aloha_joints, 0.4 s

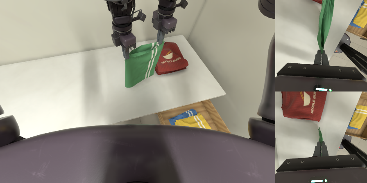R joints 122 7 -130 62 -74 43 18, 609 -114 1160, 0 0 -100, -85 -53 0, 3. L joints 128 14 -119 92 -70 36 -74, 502 55 1159, 0 0 -100, -85 -52 0, 3. Torso joints 820. Base. Head 0 62. Camera 124 1 1512, 47 0 -89, 0 -100 0
[2.240, 0.241, -2.084, 1.598, -1.230, 0.633, -1.294, 0.03, 2.124, 0.125, -2.263, 1.084, -1.299, 0.758, 0.308, 0.02, 0.820, 0.000, 0.000, 0.000, 0.001, 1.081]

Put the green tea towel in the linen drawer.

[2.239, 0.241, -2.086, 1.594, -1.229, 0.634, -1.299, 0.00, 2.121, 0.120, -2.266, 1.076, -1.299, 0.762, 0.307, 0.00, 0.820, -0.078, -0.094, -0.131, 0.001, 1.080]
